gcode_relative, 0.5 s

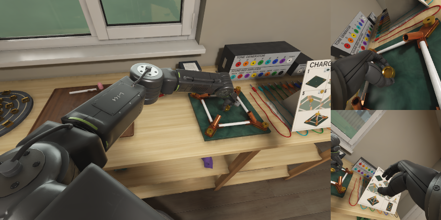R 511 -290 291, 58 27 -76, 69 32 64, 28, tips 13 19 105, 20 59 105, 5 60 105, -8 34 55, -18 33 50. L 681 44 41, 1 0 -100, -94 34 -1, 31, tips 13 -17 104, 20 -60 105, 5 -62 105, -8 -35 47, -18 -35 43. Base. Head 32 48. Camera 120 40 550, 57 36 -74, 53 -85 0

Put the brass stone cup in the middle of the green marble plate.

T2 G91 G1 X0.9 Y-0.2 Z1.5 A0.0 B0.0 C0.0 S44.8
T2 M100 (thumb) -0.2 13.0 1.1
T2 M100 (index) 0.9 -10.2 1.0
T2 M100 (middle) 0.0 -10.1 1.1
T2 M100 (ring) 0.1 0.2 2.5
T2 M100 (little) -0.3 1.1 2.4
